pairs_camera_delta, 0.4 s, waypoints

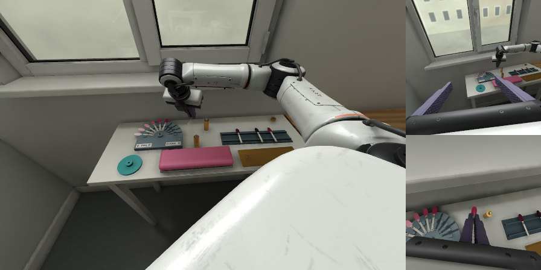R -48 -93 608, 14 27 95, 96 18 -19, 6. L -347 96 48, 4 -44 90, 100 2 -4, 128. Base. Head -40 45. Camera 469, 0 -71 -71

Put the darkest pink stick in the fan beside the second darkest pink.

R: position x=-106 y=-1 z=+25 rotation rx=+0.2 ry=+3.9 rz=+4.5 grip=-6 | L: position x=+0 y=+0 z=+0 rotation rx=+0.1 ry=+0.1 rz=+0.0 | base forward=+0 left=+0 turn_left=+0.0 | head pan=+0.1 tilt=+0.0
